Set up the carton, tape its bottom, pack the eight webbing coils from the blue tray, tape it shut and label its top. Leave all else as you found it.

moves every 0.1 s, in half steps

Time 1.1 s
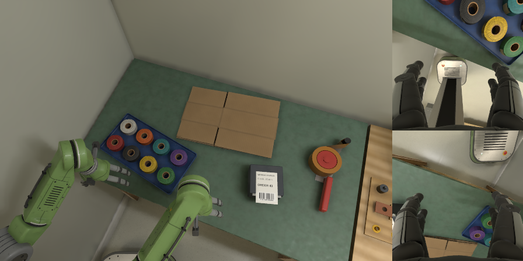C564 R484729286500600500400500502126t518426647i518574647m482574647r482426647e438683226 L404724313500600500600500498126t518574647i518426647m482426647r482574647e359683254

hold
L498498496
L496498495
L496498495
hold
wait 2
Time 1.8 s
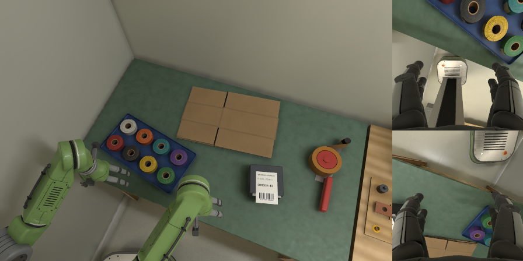C564 R484729286500600500400500502126t518426647i518574647m482574647r482426647e438683226 L403724313500600500600500498126t518574647i518426647m482426647r482574647e359683254

Re502512504 Le500498500
hold
hold
hold
hold
B500499500
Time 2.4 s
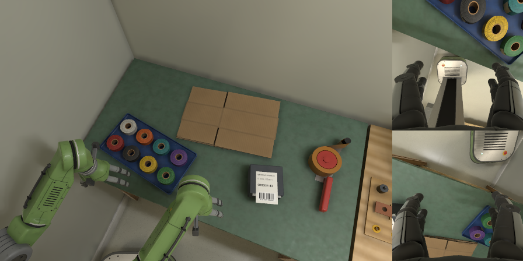C564 R484729286500600500400500502126t518426647i518574647m482574647r482426647e438685227 L403724313500600500600500498126t518574647i518426647m482426647r482574647e359683254

B501494497
B503486494
B505477490
B507469487
B508461484
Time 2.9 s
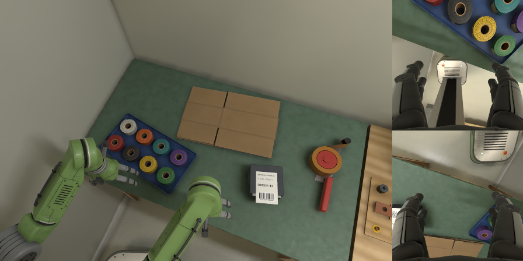C564 R491728285501600500400501504126t518426647i518574647m482574647r482426647e448685227 L411724314500600500600500496126t518574647i518426647m482426647r482574647e369683256

B509455482
B510450480
B511446477
B511442476
B512440475
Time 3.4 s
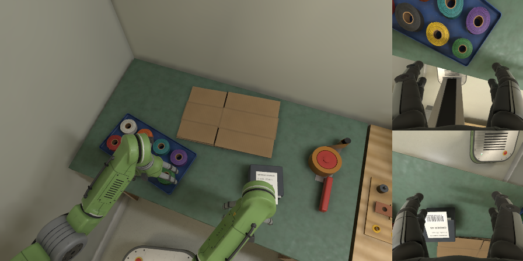C564 R528729280500600500401500512126t518426647i518574647m482574647r482426647e476685226 L450724316500600500599500488126t518574647i518426647m482426647r482574647e400683261

B512439475
B512440474
B511441475
B511444477
B510448479
